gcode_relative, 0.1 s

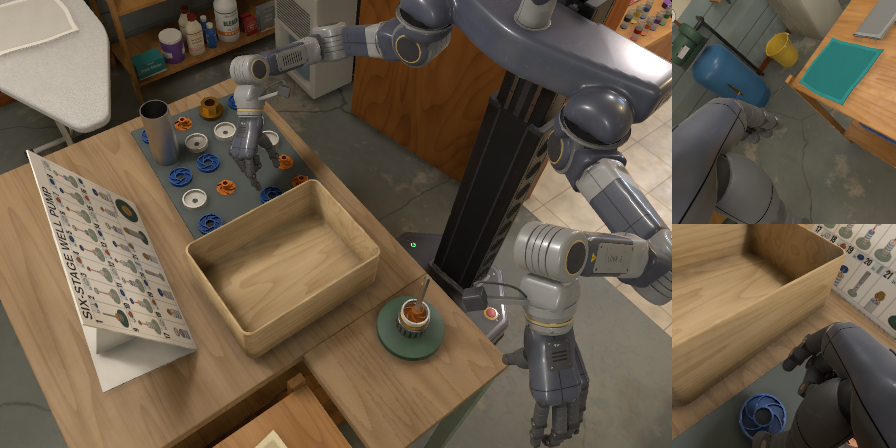R 466 -291 92, -15 40 -90, 94 35 0, 43, tips 16 7 124, 15 86 126, 7 44 74, -10 40 66, -22 39 59. L 556 436 331, -1 0 -100, -50 -87 0, 96, tips 15 12 123, 21 -106 124, 4 -106 125, -13 -107 122, -28 -104 102. Base. Camera 965 438 1126, -42 -41 -81, -74 67 5

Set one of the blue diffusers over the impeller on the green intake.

T1 G91 G1 X-0.3 Y-0.8 Z-5.3 A0.0 B0.0 C0.0 S42.1
